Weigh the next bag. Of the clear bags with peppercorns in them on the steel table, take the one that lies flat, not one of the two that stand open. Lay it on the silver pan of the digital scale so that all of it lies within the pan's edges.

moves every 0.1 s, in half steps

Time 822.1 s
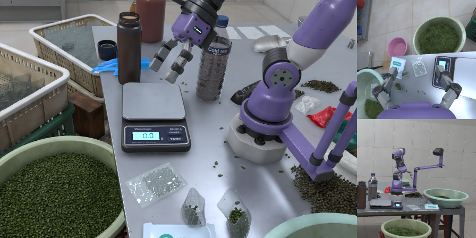C538 R498572372451576457468531590082

hold
R499516489503500501500
R499538473507498501500
R501558461512496500500
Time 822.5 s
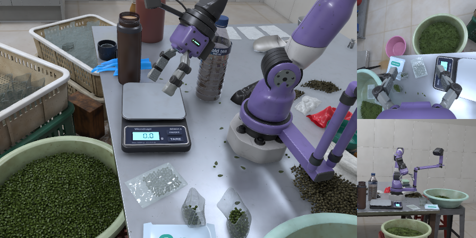C538 R497578368452578459467527591082

R501574453514498501500
R499582450517496502500
R497584454519490505500
R494584457520486507500
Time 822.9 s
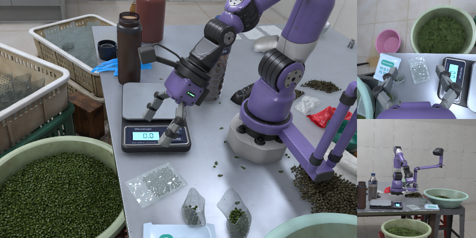C538 R497596358452581467462514591081

R495586462522486506500
R492580470519488505500
R491566480515492506500
R492542491509496504500
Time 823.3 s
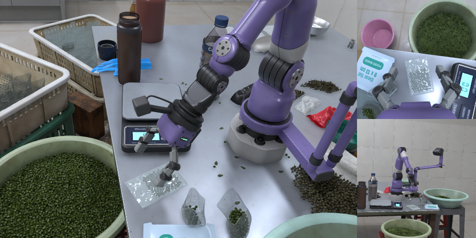C538 R495612352451584475455500589081

R498516497503498501500
hold
R500500500
hold
R496516497
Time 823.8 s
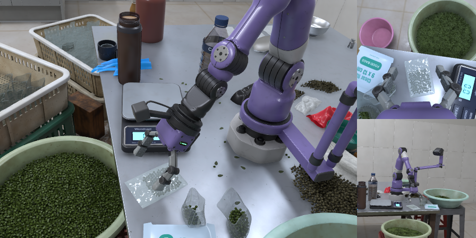C538 R495613352451584475454500589081

R491542496
R491552496
R491548496500498500500
R494536497
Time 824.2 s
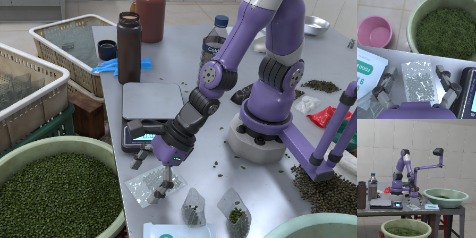C538 R492623351451584475454500589081

R496524497500500500480
R500512500
R503500501500500500460
R504492503
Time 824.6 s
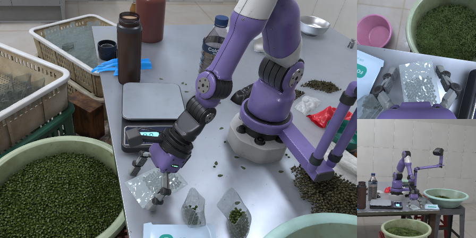C538 R492626350451584474454500589081

R506488503500500500460
R506490503500500500460
R505494502500500500490
R503498501500500500490
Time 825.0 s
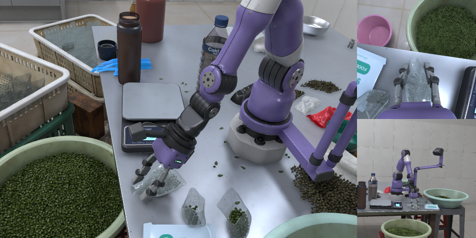C538 R494624351451584475454500589034

R503500501500500500490
R503500501499500498490
R501500502499500498490
R500500500500500500490
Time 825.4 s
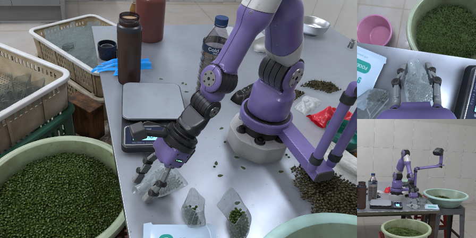C538 R494624351452584474454500589036

R500500500500500500490
R500500500500500500490
R500500500500500500490
hold
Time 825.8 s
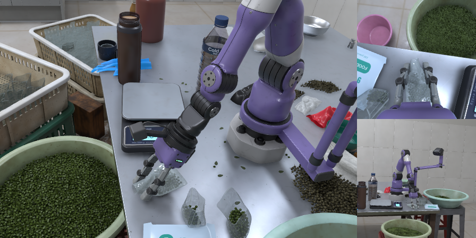C538 R494624351451584475454500589026

R500500500500500500490
R500500500500500500490
R500500500500500500490
R500494500
R500476500500502500500
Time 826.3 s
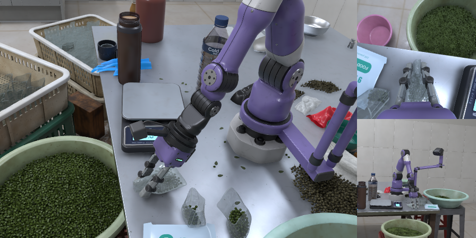C538 R494622352452584475454500589016

R499454503500504500491
R499434510500504500492
R500424516500506500492
R500428525499510498493
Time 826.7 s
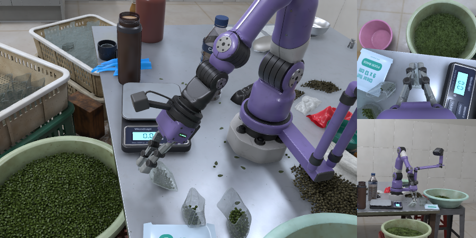C538 R494608354451584477458500591006

R500444525497510499500
R499472514
R500494504500502500497
R500500500
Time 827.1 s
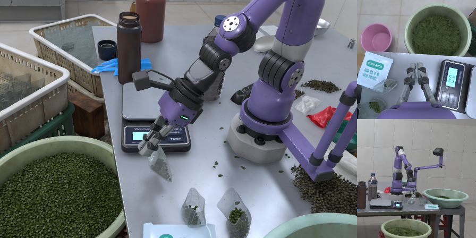C538 R494602357450584478461502592003

hold
hold
hold
R500500500500500500509
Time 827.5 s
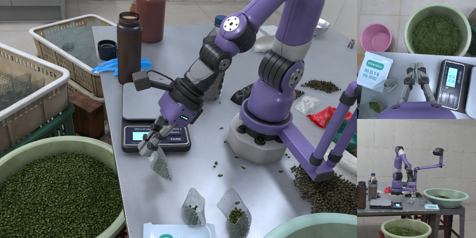C538 R494602357450584478461501592003

hold
hold
hold
hold
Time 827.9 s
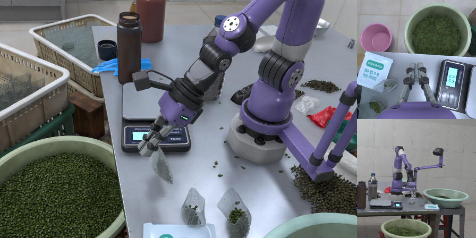C538 R494602357450584478461501592004

hold
hold
hold
hold
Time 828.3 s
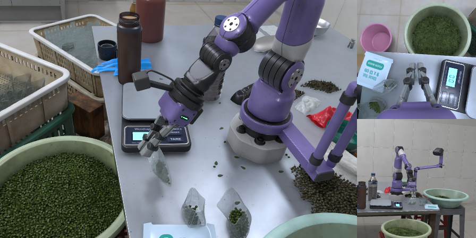C538 R494602357450584478461501592004

hold
hold
hold
hold
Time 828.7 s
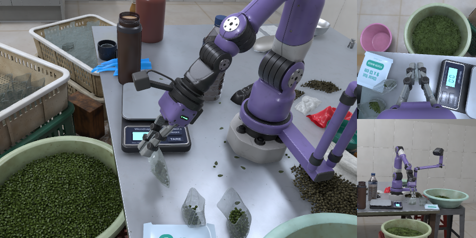C538 R494602357450584478461502592005

hold
hold
hold
hold
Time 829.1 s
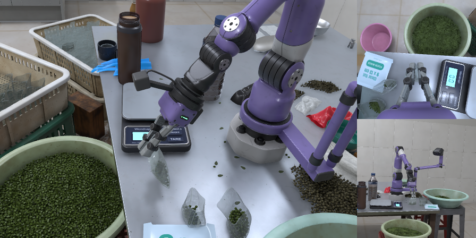C538 R494602357450584478461502592004

hold
hold
hold
hold
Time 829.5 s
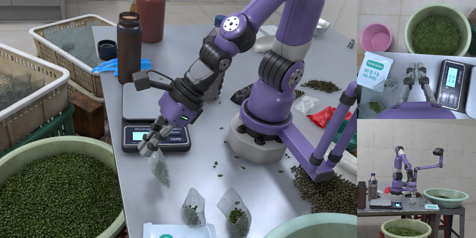C538 R494602357450584478461502592004

hold
hold
hold
hold
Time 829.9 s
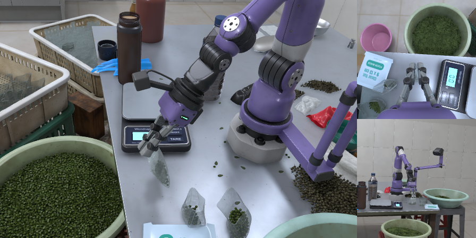C538 R494602357450584478461501592004

hold
hold
hold
hold
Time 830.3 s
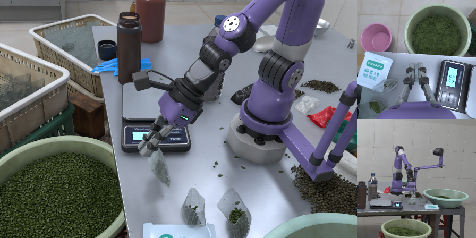C538 R494602357450584478461502592004

hold
hold
hold
hold
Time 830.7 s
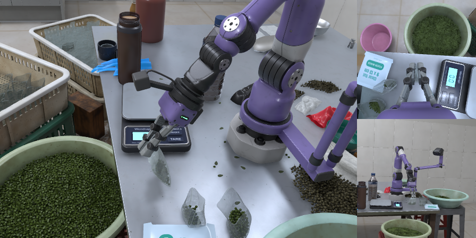C538 R494602357450584478461501592004

hold
hold
hold
hold
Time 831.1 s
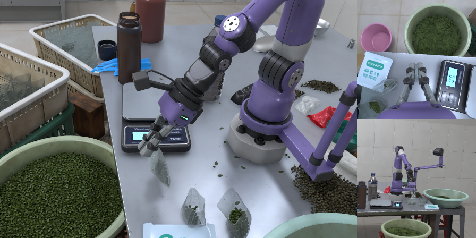C538 R494602357450584478461502592004

hold
hold
hold
hold
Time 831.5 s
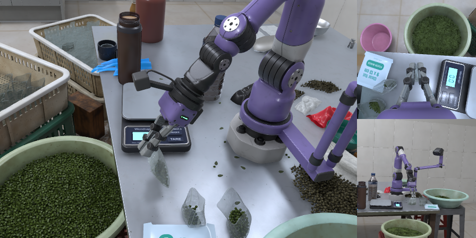C538 R494602357450584478461502592004

hold
R500482521500510500500
R500466544500520500500
R500462562502528499500
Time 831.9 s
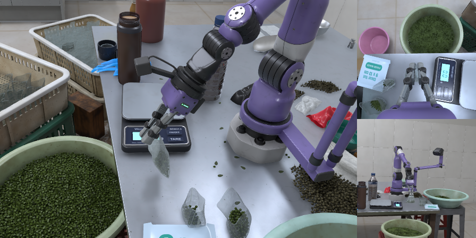C538 R494597363448584483471502596004

R502466577502534499500
R502474584502534499500
R502480589502534499500
R503486590502536499500
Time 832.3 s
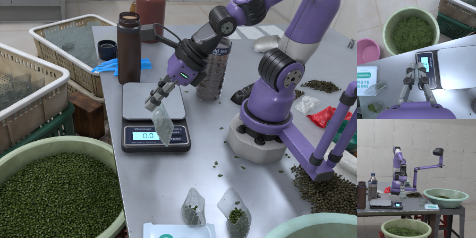C538 R495592382446584496496502600004

R503490590502536499500
R503496590502536499500
R505502591502536499500
R505506591502536499500
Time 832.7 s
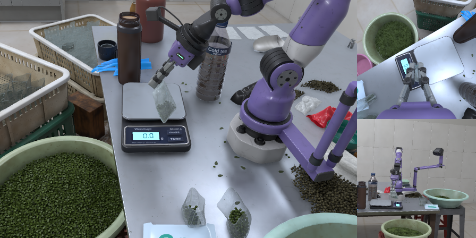C538 R496591402447584511523502597004

R503510590500538500500
R502516581501534502500
R505522570503530501500
R505528554503524496500
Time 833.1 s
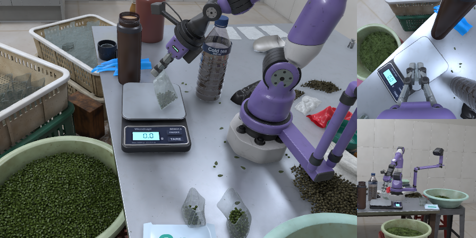C538 R496595418451584523545501589004

R502532540502516495500
R492536527502510499500
R482538517
R478540515501500502500
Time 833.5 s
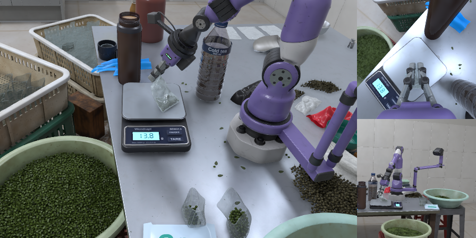C538 R493603424454585527550500586004

R477542513
R481540511
R484536509
R490530506
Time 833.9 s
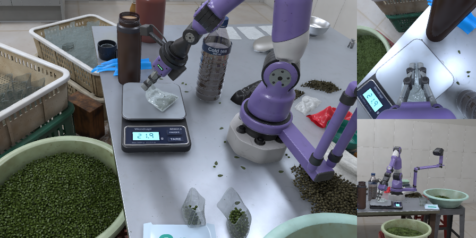C538 R489612426453584527550500587004

R493524504
R497514502
hold
hold
